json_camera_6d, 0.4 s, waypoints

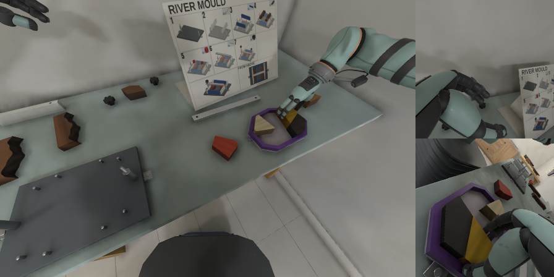R 272 -87 468, -1 56 83, -89 37 -27, 49, tips 13 9 105, 17 72 105, 4 69 105. L -251 -176 200, 76 9 65, 36 77 -53, 45, tips 13 -10 104, 17 -68 105, 3 -69 105. Base. Camera 367, 1 -57 -82
{"right": {"position": [0.272, -0.087, 0.468], "rotation": [0.459, 0.740, -0.491, -0.889, 0.374, -0.266], "gripper": 0.049, "thumb": [0.013, 0.009, 0.105], "index": [0.017, 0.072, 0.105], "middle": [0.004, 0.069, 0.105]}, "left": {"position": [-0.251, -0.176, 0.200], "rotation": [0.542, -0.634, -0.552, 0.362, 0.769, -0.527], "gripper": 0.045, "thumb": [0.013, -0.010, 0.104], "index": [0.017, -0.068, 0.105], "middle": [0.003, -0.069, 0.105]}, "base": [0.000, 0.000, 0.000]}

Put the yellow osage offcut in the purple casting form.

{"right": {"position": [0.272, -0.087, 0.468], "rotation": [0.459, 0.740, -0.492, -0.889, 0.374, -0.266], "gripper": 0.065, "thumb": [0.013, 0.001, 0.105], "index": [0.017, 0.080, 0.105], "middle": [0.004, 0.078, 0.105]}, "left": {"position": [-0.250, -0.176, 0.200], "rotation": [0.542, -0.635, -0.551, 0.367, 0.768, -0.524], "gripper": 0.045, "thumb": [0.013, -0.009, 0.104], "index": [0.017, -0.068, 0.105], "middle": [0.003, -0.069, 0.105]}, "base": [0.000, 0.000, -0.001]}
